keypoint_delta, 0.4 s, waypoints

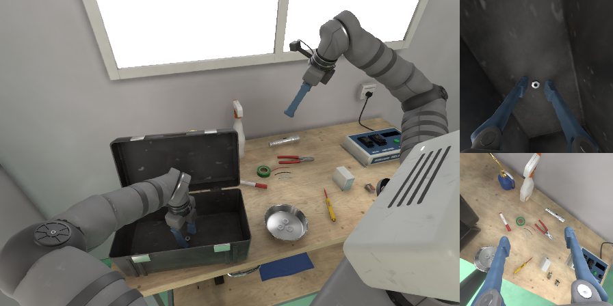R 224 346 727, -16 89 43, 54 -28 79, 124. L -160 705 441, 0 100 0, 39 0 92, 38. Camera 726, -1 62 79, 100 2 0

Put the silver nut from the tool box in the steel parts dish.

R513503511503501504504498502 L500506500500500499500500499
